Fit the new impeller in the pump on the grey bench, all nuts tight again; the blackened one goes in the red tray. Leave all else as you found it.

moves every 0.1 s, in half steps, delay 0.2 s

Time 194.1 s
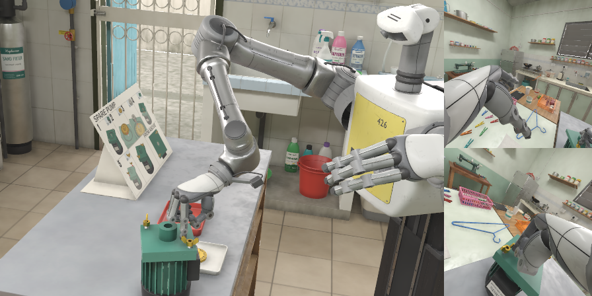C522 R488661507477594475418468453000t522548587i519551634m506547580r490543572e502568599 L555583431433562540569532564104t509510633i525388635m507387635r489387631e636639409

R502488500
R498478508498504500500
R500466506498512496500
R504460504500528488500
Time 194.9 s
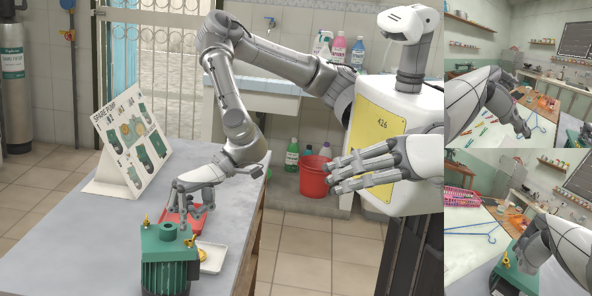C522 R489652506482597481404479481000t522548587i519551634m506547580r490543572e505563593 L555583431433562540569532564104t509510633i525388635m507387635r489387631e636639409

R512484506506566478500
R512486506506568480500
R514486506508568482500
R516486506510568482500
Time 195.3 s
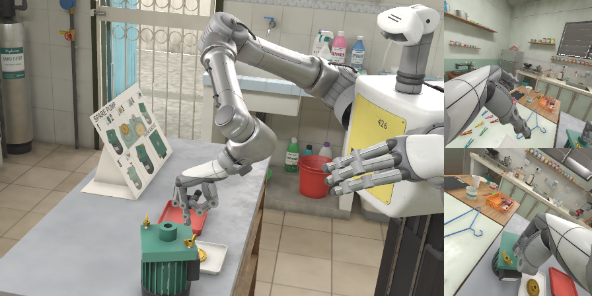C522 R492649507491599490404494528000t522548587i519551634m506547580r490543572e507564582 L555583431433562540569532564104t509510633i525388635m507387635r489387631e636639409

R518484506512568484500
R516486504510554488500
R510492504506528494500
hold
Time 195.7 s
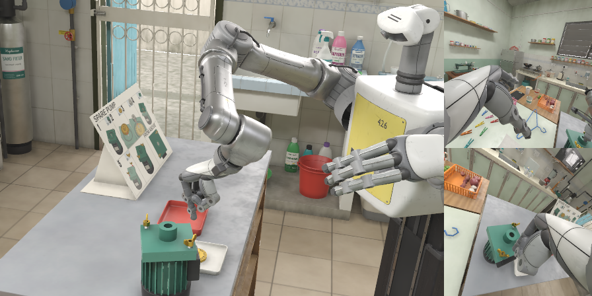C522 R495646508499600499427500568000t522548587i519551634m506547580r490543572e509568572 L555583431433562540569532564104t509510633i525388635m507387635r489387631e636639409

hold
hold
Rt500500502i499504501
Rt499499516i498519504
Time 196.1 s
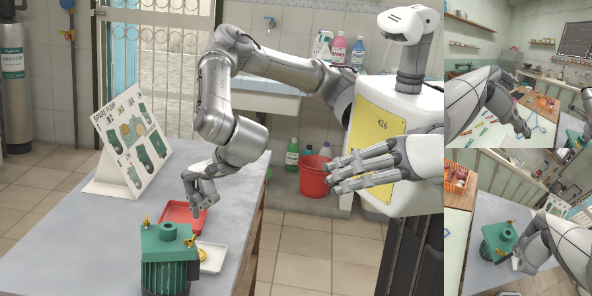C522 R496646509500600500429500570000t522548587i519551634m506547580r490543572e510568572 L555583432433562540569533564104t509510633i525388635m507387635r489387631e636639409

Rt494483540i497540505
Rt488454543i498553500
Rt489449526i499544496
Rt493462505i500524495
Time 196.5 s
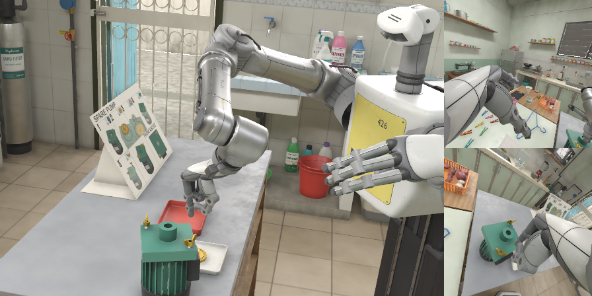C522 R496646509500600500429500570023t516529628i516588639m506547580r490543572e510568571 L555583431433562541569532564104t509510633i525388635m507387635r489387631e636639409

Rt497483498
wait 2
Rt501506500i500498500
Rt501510501i500495500
Rt502511501i500493500
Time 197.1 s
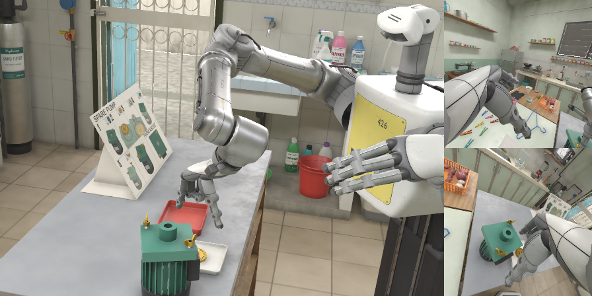C522 R496646509500600500429500570072t509490633i516609635m506547580r490543572e510568572 L555583431433562541569532564104t509510633i525388635m507387635r489387631e636639409

Rt502510500i500495499
Rt502510500
Rt502510500i500496499
Rt502510500i500493499
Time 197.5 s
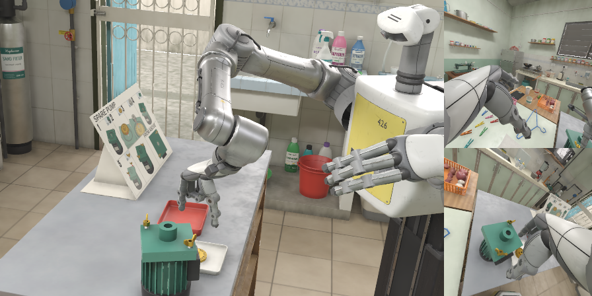C522 R496646509500600500429500570052t511505634i516598636m506547580r490543572e510568572 L555583431433562541569532564104t509510633i525388635m507387635r489387631e636639409

Rt502510500i500490500
Rt502510500i500490500
Rt501508500i500490500
Rt501507500i500490500
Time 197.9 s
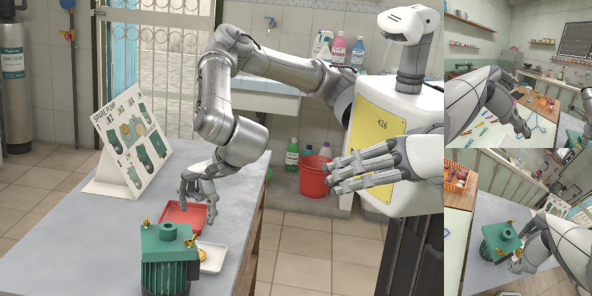C522 R496646509500600500429500570035t513517634i516589635m506547580r490543572e510568572 L555583431433562541569532564104t509510633i525388635m507387635r489387631e636639409

Rt501506500i500489500
Rt501507500i500489500
Rt500500499i500497500
Rt500506498i501493498m500500499r500500498
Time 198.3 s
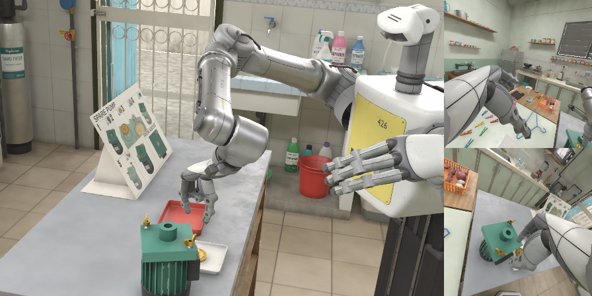C522 R496646509500600500429500570019t515526634i516576636m506547580r490543572e510568572 L555583431433562541569532564104t509510633i525388635m507387635r489387631e636639409

Rt500501500i500497500m500500501r500500499
Rt500501501m500500501
Rt500501501r500500501
Rt500502500i500496499
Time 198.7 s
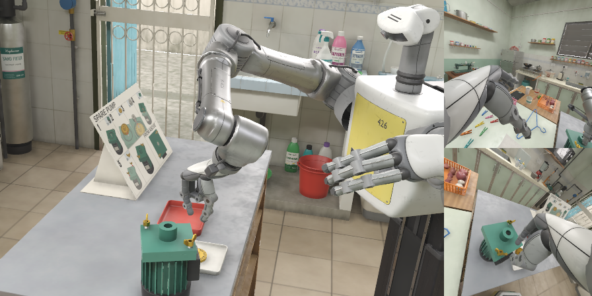C522 R496646509500600500429500570013t515530634i517570636m507547580r490543571e510568572 L555583431433562541569532564104t509510633i525388635m507387635r489387631e636639409

Rt501508498i501491497m500500497r500501498
Rt500501500i499501500m500499500r499500500
Ri499504501m500500501r500500501
hold
hold
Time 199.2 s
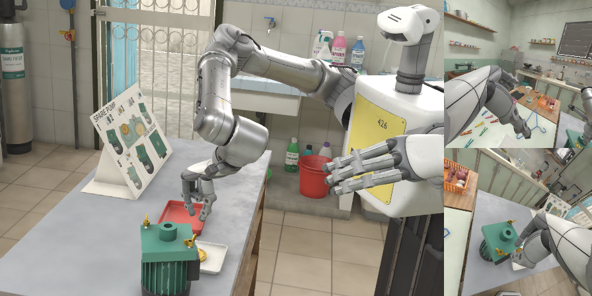C522 R496646509500600500429500570007t516534633i517567635m507547579r489543571e510568572 L555583431433562541569532564104t509510633i525388635m507387635r489387631e636639409

R500522502500492500500
R498544502500486500500
R498554502500488500500
R500548502498492500500
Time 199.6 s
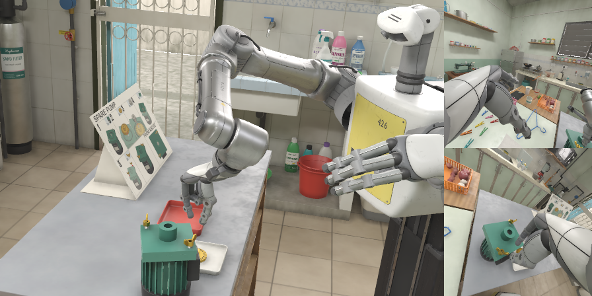C522 R495651509500600501425500567010t516532634i516569635m507547581r489543572e509571571 L555583431433562541569532564104t509510633i525388635m507387635r489387631e636639409

R502540502
R502528504
R502514504
hold
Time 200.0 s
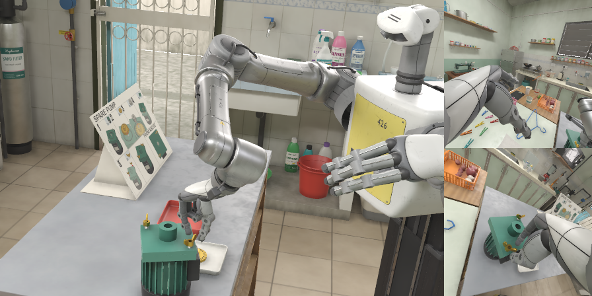C522 R495660508501600500423500564010t516532634i516569635m507547581r489543572e508575571 L555583431433562541569532564104t509510633i525388635m507387635r489387631e636639409

R502498502
hold
Rt500501500i500499500
Rt501504500i501496500
R502496502
Rt500504500i500496500
Rt501503500i500496500
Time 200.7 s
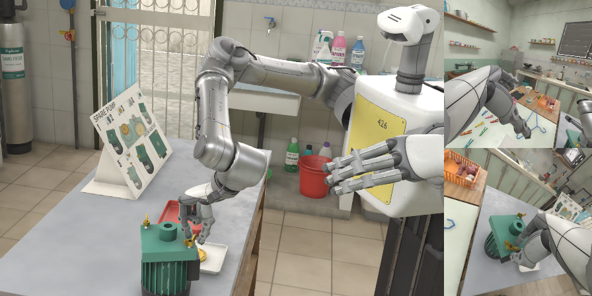C522 R495660508500600500423500564006t516534634i517567635m507547581r489543572e508576571 L555583431433562541569532564104t509510633i525388635m507387635r489387631e636639409

Rt500503500i500496500
Rt500503500i500496500
Rt500503500i500496500
Rt501503500i501495500
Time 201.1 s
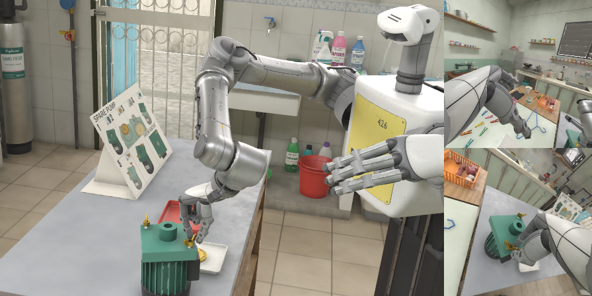C522 R495660508500600500423500564000t517538634i517562635m507547581r489543572e508576571 L555583431433562541569532564104t509510633i525388635m507387635r489387631e636639409

Rt501503500i501495500
Rt500501501i500499500
Rt500504499i501494498m500500499r500500499
Rt501509496i502489495m500500496r500500497
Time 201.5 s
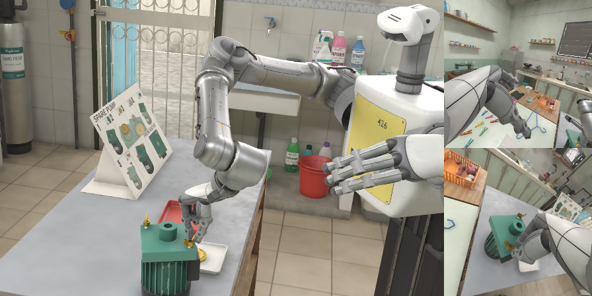C522 R495660508500600500423500564000t517541634i518559636m507547581r489543572e508576571 L555583431433562541569532564104t509510633i525388635m507387635r489387631e636639409

Rt501514495i502485494
R500498502500496500500t501513495m500500497r500500497
R500498504500482500500t501513496m500500497r500500497
R498498506500468502500t501508497i502490496m500500497r500500497
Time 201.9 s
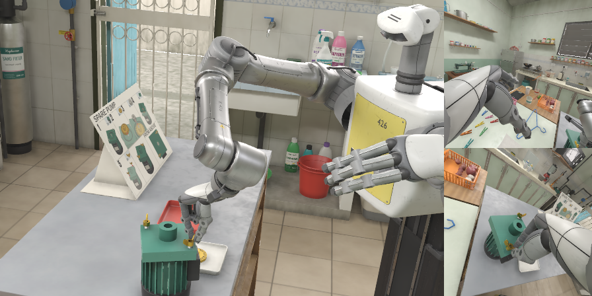C522 R495660508500600500423500564000t517542634i518557635m507547577r490544569e508576571 L555583431433562541569532564104t509510633i525388635m507387635r489387631e636639409

R498498506500462502500t500504499i501494498m500500497r500500497
R498496506500462500500t500506498i501493498m500500497r500501497
R498496504500462500500t501508497i502491497m500500497r500501497
R496496504500462500500t501510497i502490496m500500497r500501497
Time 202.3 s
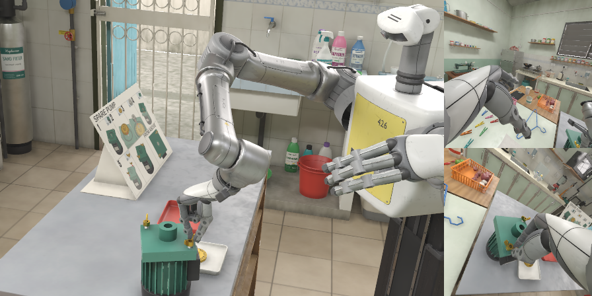C522 R494660509500600500411500545000t517541634i518557635m507547573r490544565e506573575 L555583431433562541569532564104t509510633i525388635m507387635r489387631e636639409

R498494504498464500500t501511496i502488495m500500497
R498490504498470500500t501511496m500501497r499501498
R500492504500484500500t501511496
R500494502500494500500t500507498i501492498r500502499
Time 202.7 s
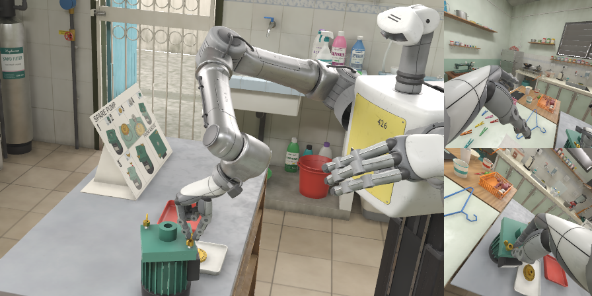C522 R494660509500600500402500520000t517542634i518557635m507548569r489545561e505570581 L555583431433562541569532564104t509510633i525388635m507387635r489387631e636639409

R502498502t500505499i501495499r500501500
Rt500505499i501494498m500500501r500500501
R502494504m500500502r500499502
R502468502
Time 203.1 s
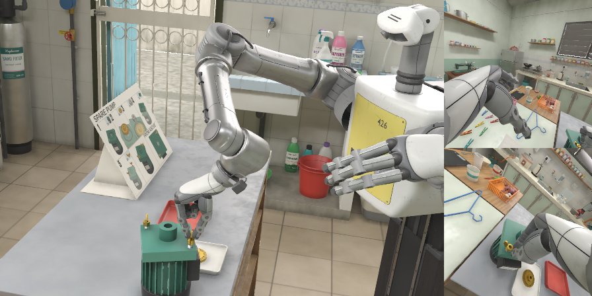C522 R493659509500600500401500514000t517541634i518557636m507548568r489547560e505570582 L555583431433562541569532564104t509510633i525388635m507387635r489387631e636639409

R500444508498502504500
R490450532494502512500
R478474560490502518500
R466508582488504524500
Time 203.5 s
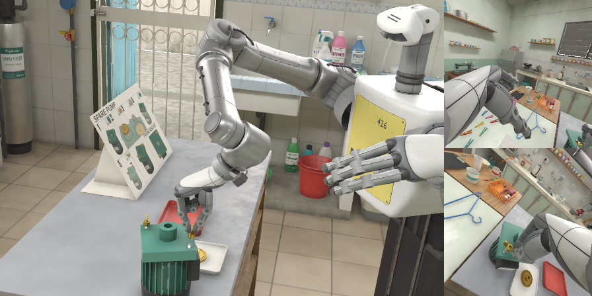C522 R493652510498600499401498515000t517541634i518557636m507548570r489546562e506564586 L555583431433562541569532564104t509510633i525388635m507387635r489387631e636639409

R460532590486504526500
R460546592488504526500t501507498
R462550592488504524500t501508497i501492497
R462548590492506516500t501509497i502491497m500500499r500501499
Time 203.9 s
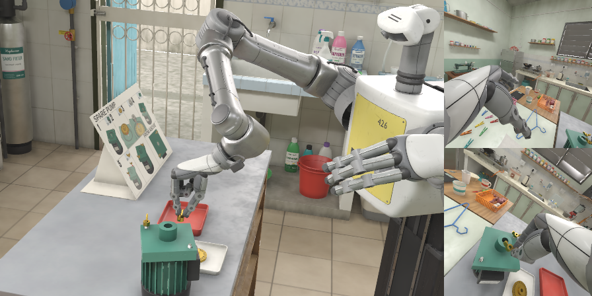C522 R485655526481598490403483518000t517541634i518557636m507548570r489546562e503564600 L555583432433562541569533564104t509510633i525388635m507387635r489387631e636639409

R460548590494506510500t501511496i502489496
R458548590498506504500t501512496i502488495e490526564
R458548590t501513495i502487494m500500499r500500499e494524566
R458546590498504500500t501513495i502487495e498524566
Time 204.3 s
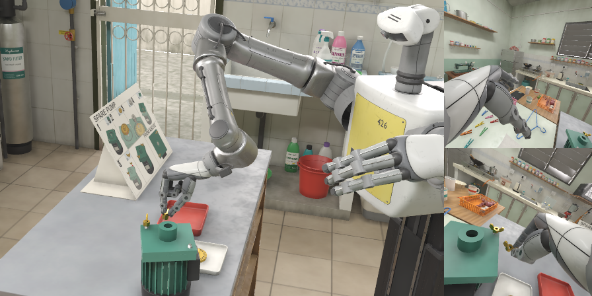C522 R476664542471594485406474522000t517542634i518557636m507549569r489547561e501569610 L555583431433562541569532564104t509510633i525388635m507387635r489387631e636639409

R458546590498506500500t501513495
R456544590502506494500t501513496
R454546590506504486500t501512496
R454546588508504480500
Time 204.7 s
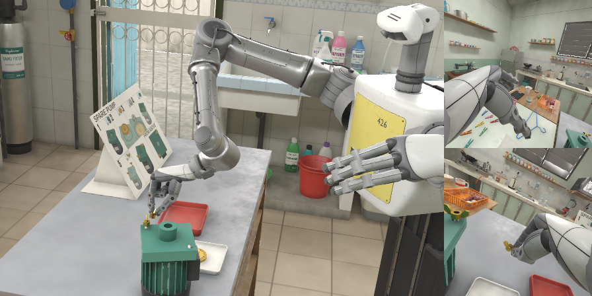C522 R466675563471595485407475526000t517542634i518557635m507549568r489547560e500575628 L555583431433562541569532564104t509510633i525388635m507387635r489387631e636640410

R454544586510504476500t501513496
R454544586512504474500t501513496
R454546584512504474500t501513496e504510520
R460544574510502480500t501513495e500516510
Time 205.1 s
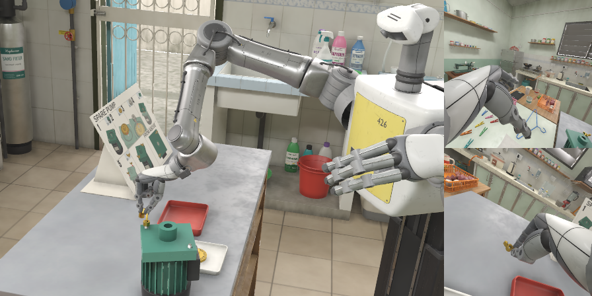C522 R456686581485599493405488527000t517542634i518557635m507548568r489547560e502577638 L555583431433562541569533564104t509510633i525388635m507387635r489387631e636640410

R468542562508502486500
R480538542504502492500
R490534522
R498528508500500500500t501510496i502488495
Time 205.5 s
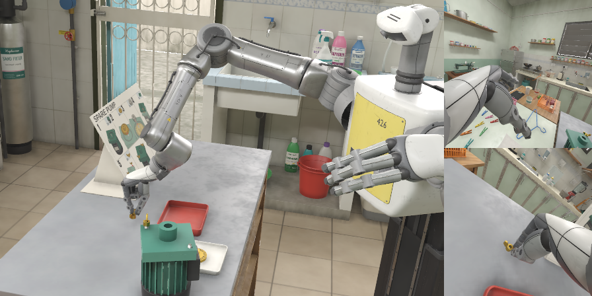C522 R449696596499600500404499529000t517542634i518557636m507549568r489547560e502582640 L555583431433562541569532564104t509510633i525388635m507387635r489387631e636640409

R502520504t500506498i501493497
R502510502t501505498i501495498
Rm500500501r500499501
Rt501507498i501494498
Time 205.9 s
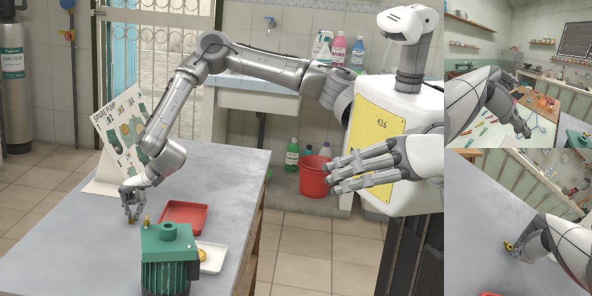C522 R448701598500600500404500529000t517541634i518557635m507549568r489547560e501585639 L555583431433562541569532564104t509510633i525388635m507387635r489387631e636640409

Rt501509497i501492497
Rt501507498i501493498r500501500
R502500500500498500500t500502499i500498499
R502500502500496500500t500499500i500501500r500500499
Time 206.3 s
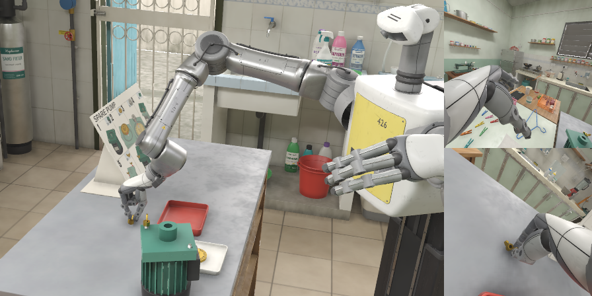C522 R448701598500600500404500529000t517541634i518557635m507549569r489546561e501585639 L555583431433562541569532564104t509510633i525388635m507387635r489387631e636640409

R502500502500496500500r500499500
Rt500499500i500501500
R502496502t500499500i500501500
R502492502t500497500i500503500
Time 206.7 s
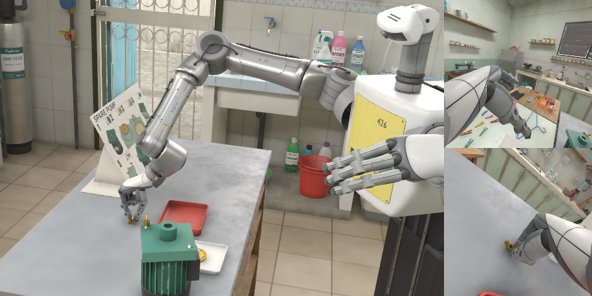C522 R448701598500600500404500527000t517540634i518558635m507549569r489546561e501585640 L555583431433562541569532564104t509510633i525388635m507387635r489387631e636640409

R502480502t499493500i499509500m500500502r500499503
R502464498t499493500i499510500m500501504r500499506
R508450482498504506500m500499507r500498507
R516442462494508512500i499503500m500500504r500499506
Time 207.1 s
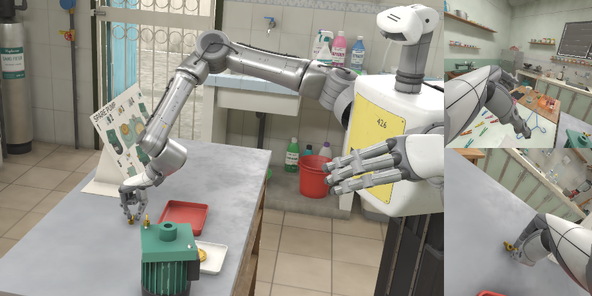C522 R448700598500600500404500527003t516536634i518562635m507549570r489545562e502584640 L555583431433562541569532564104t509510633i525388635m507387635r489387631e636640409

R524440442490514522500m500500502
R530440430488520530500m500500502r500500502e492480460
R532444422486524532500e486488444
R532446420484524530500m500500502r500500501
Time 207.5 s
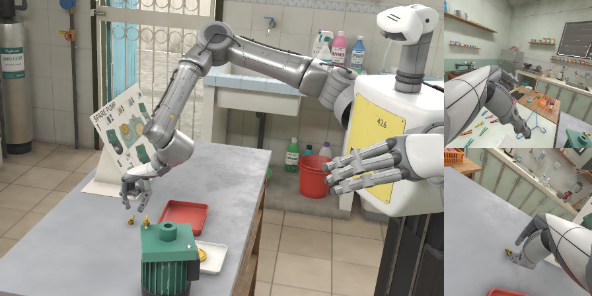C522 R451687588488599495407490534011t516532634i516569635m507548576r489543570e502576637 L555583432433562540569533564104t509510633i525388635m507387635r489387631e636640409

R530446418486526522500m500500502
R528446418488528510500
R528446416490528502500
R528446416490528498500m500499501
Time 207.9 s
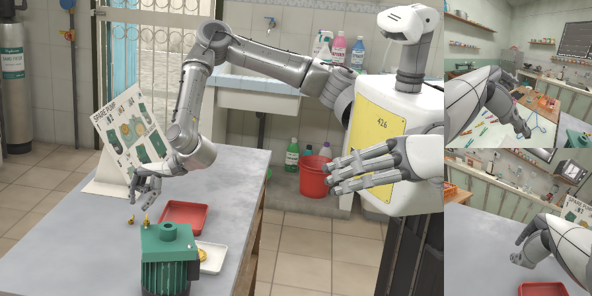C522 R456675571469594489417479552011t515532634i516569635m507548578r489543571e500575624 L555583431433562541569532564104t509510633i525388635m507387635r489387631e636640409

R526444418492528494500
R524444420494528488500m500499501
R522444418498526478500
R520444418504524468500
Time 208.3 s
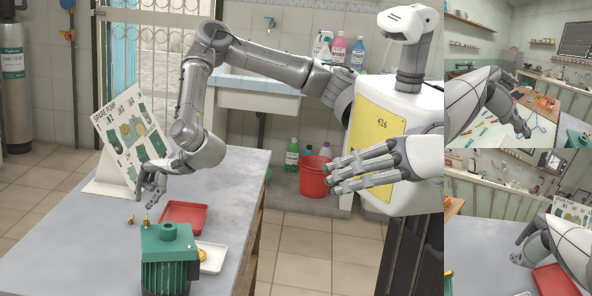C522 R462663553469594490430484569011t515532634i516569635m507547580r489543571e500572610 L555583431433562540569532564104t509510633i525388635m507387635r489387631e636639409

R520446418506522464500
R520448422506520466500
R518454434506514474500
R514466452504510482500
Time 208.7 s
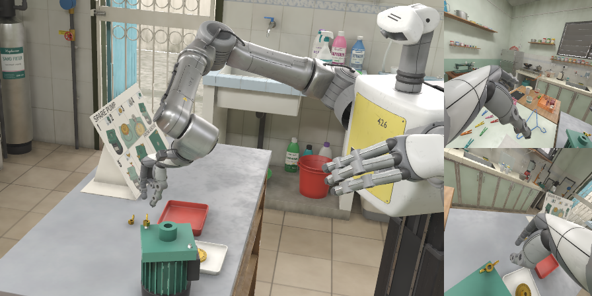C522 R467652536489599497441496581010t515532634i516569635m507547580r489543571e501572593 L555583431433562540569532564104t509510633i525388635m507387635r489387631e636639409

R508482476502506492500
R504492494
hold
hold
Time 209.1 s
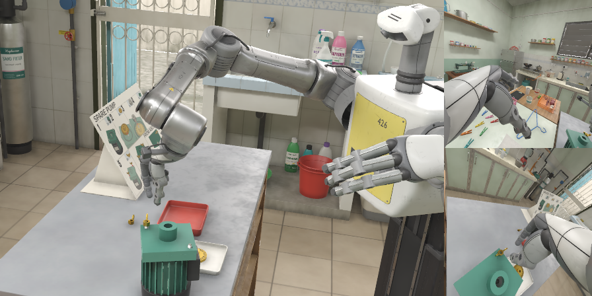C522 R470647527500600500447500585010t515532634i516569635m507547580r489543571e503572586 L555583431433562541569532564104t509510633i525388635m507387635r489387631e636639409

R496506504500472500500
R492514506500446500500
R492516508500436500500
R492514510498436500500
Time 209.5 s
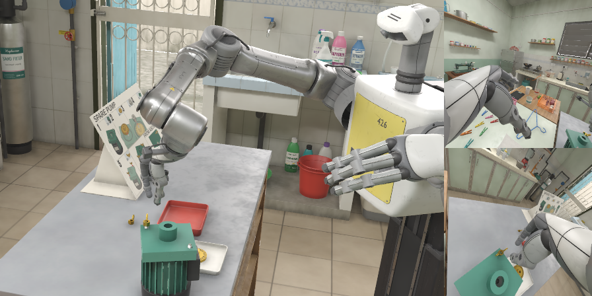C522 R469648527500600501436500577010t515532634i516569635m507547580r489543571e502571589 L555583431433562541569532564104t509510633i525388635m507387635r489387631e636639409

R494512508498436500500
R494512506498434500500
R496514504500434500500
R498518506498438500500
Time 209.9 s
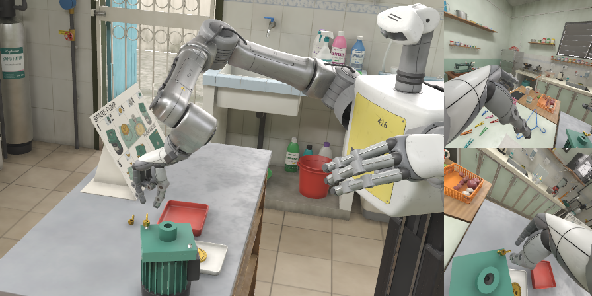C522 R467651528500600500408500540010t515532634i516569635m507547580r489543571e501569600 L555583432433562541569533564104t509510633i525388635m507387635r489387631e636639409

R498526506498452500500
R498532504498468500500
R500532502498484500500
R502526502498494500500e498510498
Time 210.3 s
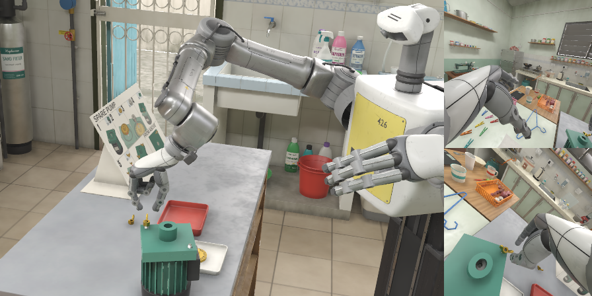C522 R466656528500600501400500500010t515532634i516569635m507547580r489543571e500572609 L555583432433562541569533564104t509510633i525388635m507387635r489387631e636639409

Re500502494
R502502504
hold
hold
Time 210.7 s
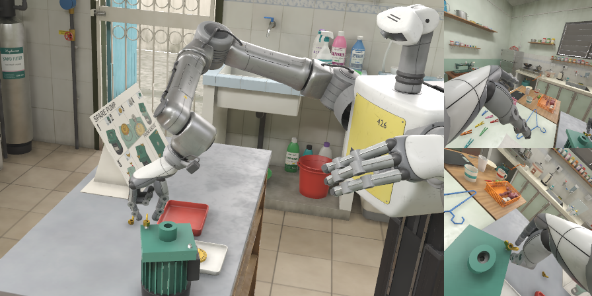C522 R466660528500600500400500496010t515532634i516569635m507547580r489543571e500573609 L555583431433562541569532564104t509510633i525388635m507387635r489387631e636639409

Ri500499500
R502500502t500503500i500496500
hold
Rt500503500i500496500
